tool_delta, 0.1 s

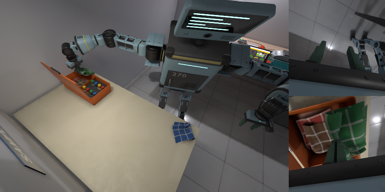R -497 700 878, 7 99 11, 53 -12 84, 3. L 660 680 399, 3 100 6, -93 0 36, 54. Base. Camera 831, 4 74 67, 100 -6 0

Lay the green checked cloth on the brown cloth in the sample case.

R500480506500500500497 B500500500
